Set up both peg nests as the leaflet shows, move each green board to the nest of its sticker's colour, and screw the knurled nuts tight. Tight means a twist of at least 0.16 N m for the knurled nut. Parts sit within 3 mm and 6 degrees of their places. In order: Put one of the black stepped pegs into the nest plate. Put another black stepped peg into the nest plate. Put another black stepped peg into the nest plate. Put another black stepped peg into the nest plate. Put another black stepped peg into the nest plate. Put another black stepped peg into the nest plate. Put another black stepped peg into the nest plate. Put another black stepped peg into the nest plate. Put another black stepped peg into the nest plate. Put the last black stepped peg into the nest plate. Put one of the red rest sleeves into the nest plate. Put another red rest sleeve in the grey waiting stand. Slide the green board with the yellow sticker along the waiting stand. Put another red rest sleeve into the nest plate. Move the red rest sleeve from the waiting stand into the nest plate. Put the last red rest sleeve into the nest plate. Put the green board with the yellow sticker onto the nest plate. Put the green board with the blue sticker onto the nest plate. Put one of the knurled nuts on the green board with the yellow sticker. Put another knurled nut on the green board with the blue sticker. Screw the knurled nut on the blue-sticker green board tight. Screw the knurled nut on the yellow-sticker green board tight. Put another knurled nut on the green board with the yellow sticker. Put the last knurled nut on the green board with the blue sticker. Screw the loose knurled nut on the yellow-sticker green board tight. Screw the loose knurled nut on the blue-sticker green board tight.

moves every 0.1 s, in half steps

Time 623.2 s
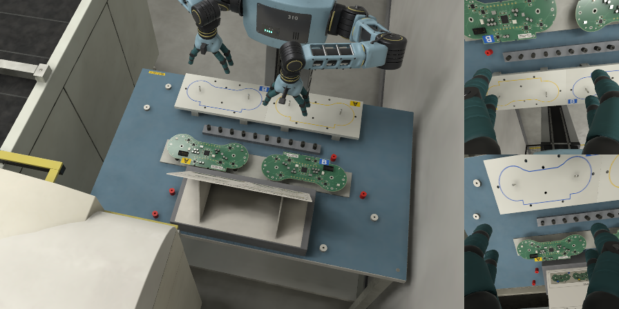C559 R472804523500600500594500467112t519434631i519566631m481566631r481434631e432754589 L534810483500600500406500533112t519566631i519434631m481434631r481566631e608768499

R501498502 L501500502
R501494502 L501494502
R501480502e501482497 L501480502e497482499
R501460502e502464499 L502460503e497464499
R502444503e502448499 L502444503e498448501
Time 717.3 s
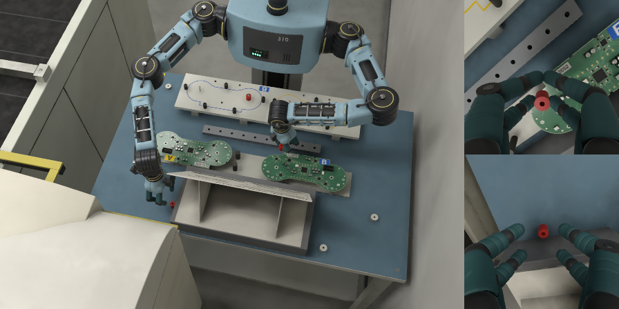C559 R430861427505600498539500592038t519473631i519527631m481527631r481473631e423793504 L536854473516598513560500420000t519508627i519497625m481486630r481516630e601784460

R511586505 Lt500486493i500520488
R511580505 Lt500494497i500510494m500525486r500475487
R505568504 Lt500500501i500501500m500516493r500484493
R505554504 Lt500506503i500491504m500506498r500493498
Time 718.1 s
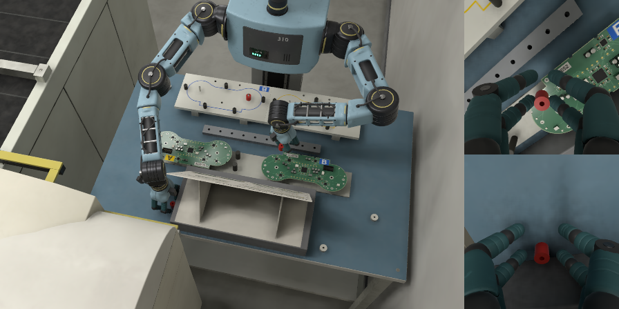C559 R431877427505600498539500592038t519473631i519527631m481527631r481473631e427801503 L536855473516598513560500420005t519512629i519491628m481485630r481516630e601784460

Lt500480490i500528483m500533480r500467481
Lt500486493i500520487
Lt500494497i500510495m500525487r500475487
Lt500500501i500501500m500516493r500484493
Rt500509500i500492500m500492500r500509500 Lt500507503i500492504m500507498r500493498
R501500502t500512500i500488500m500488500r500513500 Lt500509503i500488504m500502499r500498499
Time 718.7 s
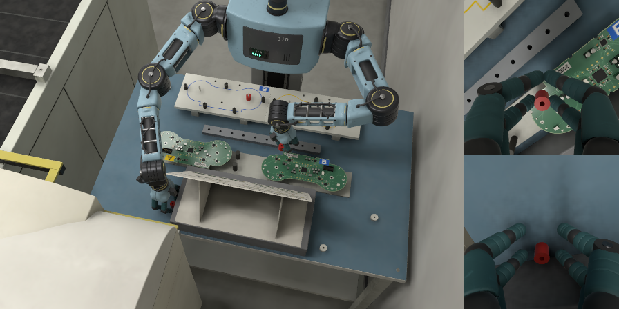C559 R431877427505600498539500592030t519477631i519524631m481524631r481477632e427801503 L536855473516598513560500420002t519512628i519494627m481485631r481517631e601784460

Rt500512500i500488500m500488500 Lt500506502i500491503m500504499r500496499
Rt500505498i500492498m500493498r500508497 Lt500494497i500508496m500517492r500482492
R502498503t500512495i500481493m500482493r500519492 Lt500483492i500523487m500529484r500470484
Rt500517492i500473486m500472486r500528485 Lt500481491i500526484m500533480r500467481
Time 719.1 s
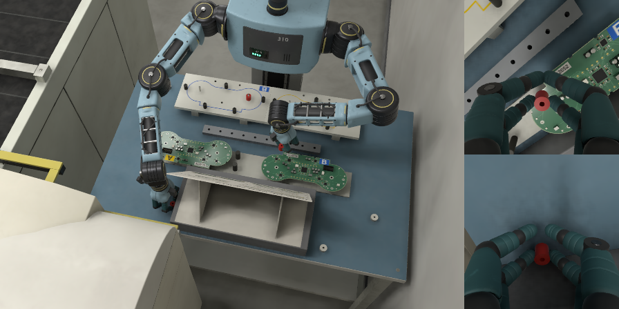C559 R432877427505600498539500592000t519491628i519507628m481516630r481485630e427802503 L536855473516598513560500420000t519508626i519497624m481486630r481515630e601784460

Rt500517492i500475486m500470484r500530484 Lt500488494i500517489m500532481r500468482
Rt500510495i500485491m500472485r500528485 Lt500495498i500508496m500524488r500477489
Rt500503499i500495497m500481492r500519492 Lt500502501i500499501m500514494r500486494
Rt500496501i500504501m500491497r500509497 Lt500508504i500489505m500505499r500495499
R501494502t500492503i500510503m500497499r500503499 Lt500509503i500488504m500503499r500498499
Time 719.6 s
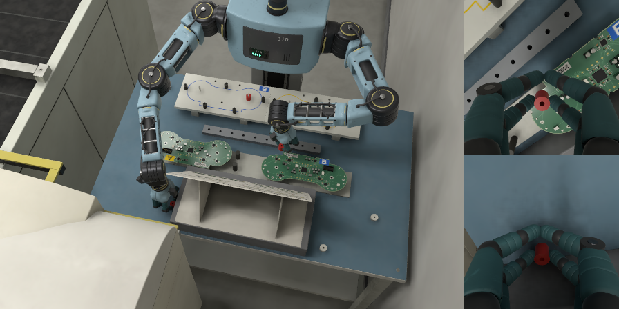C559 R432877427505600498539500592000t519491628i519506627m481516631r481485631e427801503 L536855473516598513560500420004t519513629i519492627m481485631r481517631e601784460

R501480502 Lt500505502i500492503m500504499r500496499
R499456503t500499501i500502501m500491497r500509497 Lt500492496i500510495m500518491r500482492
R495424503t500509496i500488495m500481492r500519492e482462505 Lt500482491i500525486m500530483r500469484
R490400507t500516492i500477488m500471485r500529485 Lt500481490i500527484m500533480r500467481
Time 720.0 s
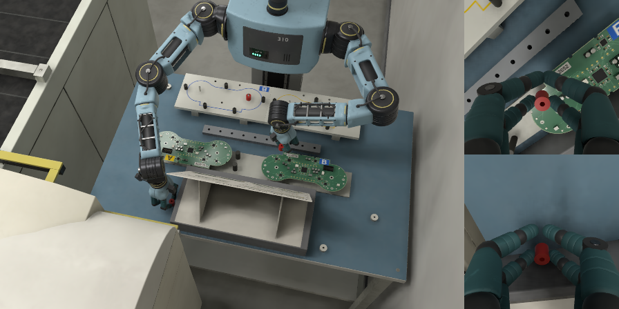C559 R431870427505600498539500592000t519492628i519506627m481515631r481485631e425799504 L536855473516598513560500420000t519508626i519497624m481486630r481516630e601784460

R486394512501502502500r500529485 Lt500489494i500517489m500531481
R487402523501504502500t500506498i500491495m500477489r500523489 Lt500495498i500508496m500523488r500476488
R492426542500512500500t500499500i500500499m500486494r500514494 Lt500502501i500499501m500514494r500485494
R501448565502520499500t500492503i500510504m500496499r500504499 Lt500508504i500489505m500505499r500495499
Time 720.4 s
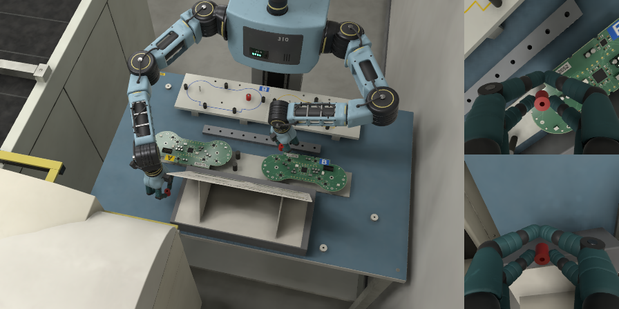C559 R429856431504600497542501591000t519491628i519505626m481516631r481485631e419792508 L536855473516598513560500420000t519510627i519496625m481486630r481516630e601784460

R509470594502530499500i500510504m500497499r500503499 Lt500509503i500488504m500502499r500498499
R516486618502538499500t500495502i500507503m500496499r500505499e432486595 Lt500505502i500492503m500505499r500496499
R519494637502544499500t500506498i500493497m500485494r500515494 Lt500492497i500510495m500519492r500481492
R523498647502552499500t500515493i500480489m500474487r500526486 Lt500482491i500525486m500530483r500469483
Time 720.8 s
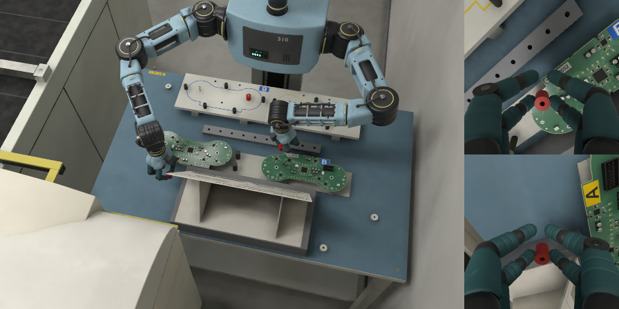C559 R431853448503600496559502581003t519489629i519508628m481516631r481485631e409790521 L536855473516598513560500420002t519511628i519493626m481486630r481516631e601784460

R529500648503564498500t500517491i500475485m500468482r500531482 Lt500481490i500526484m500533480r500467480
R531500641503578498500t500510495i500484490m500471484r500529484 Lt500489494i500517489m500531481r500468481
R534500627503588498500t500503499i500494497m500480491r500520491 Lt500495498i500508496m500523488r500476488
R535500612503596498500t500496502i500504502m500489496r500510496 Lt500502501i500499501m500514494r500486494
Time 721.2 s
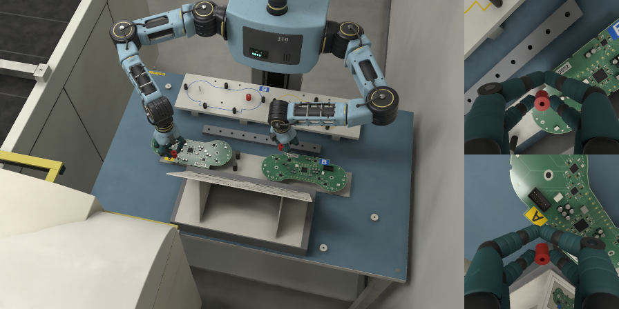C559 R435853467502600495583501556000t519493627i519504625m481516631r481486630e402789539 L536854473516598513560500420000t519508626i519497624m481486630r481515630e601784460

R535500597503598498500t500491503i500511504m500497499r500503499 Lt500508503i500489504m500505498r500495498
R533498584502600499500 Lt500509503i500488504m500503499r500498499
R532498575502600499500t500499500i500501500m500490496r500510496 Lt500505502i500492503m500504498r500496498
R533500569502602499500t500511495i500486493m500479490r500521490 Lt500492497i500510496m500518492r500481493
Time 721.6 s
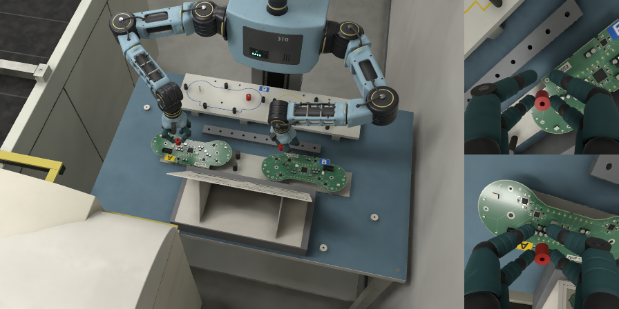C559 R441853482499600494600501499008t519487629i519511628m481516631r481485631e401789549 L536855473516598513560500420012t519516629i519487628m481485630r481517630e601784460

R533500562502602499500t500519491i500474485m500468482r500532482 Lt500482492i500525487m500530484r500469484
R532500558502600499500t500516491i500476485m500467480r500533480 Lt500481491i500527484m500533481r500467481
R530500554502598499500t500509496i500487492m500472485r500528485 Lt500489494i500517489m500532481r500469482
R526498545500586500500t500502499i500496498m500480491r500519491 Lt500495498i500508496m500523489r500477489
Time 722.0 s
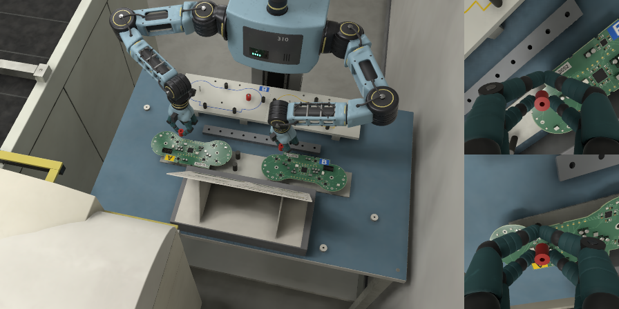C559 R445853491497600496585500448000t519493626i519503625m481515630r481486630e400789553 L536855473516598513560500420000t519508626i519497625m481486630r481515630e601784460

R519498531500560500500t500496502i500505502m500490496r500510496 Lt500502501i500499500m500514494r500486494
Rt500491503i500512504m500497499r500503499 Lt500508503i500489504m500505499r500495499
Rt500492503i500511504 Lt500509503i500488504m500503499r500498499
Rt500501500i500499500m500488496r500512496 Lt500505502i500492503m500504499r500496499
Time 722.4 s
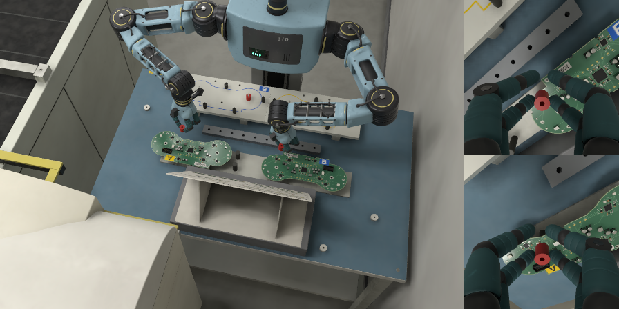C559 R447853494496600496573500432012t519485630i519513629m481517630r481485631e400789554 L536855473516598513560500420011t519516630i519488628m481485631r481517631e601784460

R502500503t500513494i500482491m500475488r500524488 Lt500492497i500510496m500518492r500482493
Rt500520490i500472483m500466480r500534480 Lt500482491i500525486m500530483r500470484
Ri500478486r500533480 Lt500481491i500527484m500533480r500467481
Rt500509495i500486491m500470483r500530483 Lt500488494i500518489
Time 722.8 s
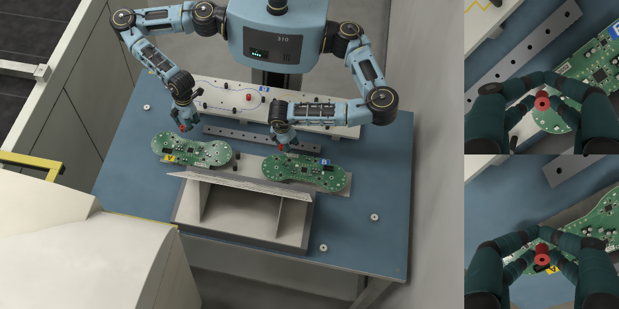C559 R447853494496600496573500432000t519493626i519503624m481515630r481486630e400789554 L536854473516598513560500420000t519508626i519497624m481486630r481516630e601784460

Rt500503499i500495497m500479490r500521490 Lt500494497i500509495m500525487r500475487 B497500500
Rt500497502i500504502m500488496r500512495 Lt500501500i500500499m500516493r500484493 B487500500
Rt500491504i500512505m500497499r500503499 Lt500507503i500491504m500506498r500493498 B474500500
Rm500497499 Lt500509504i500488505m500502499r500497499 B460499500
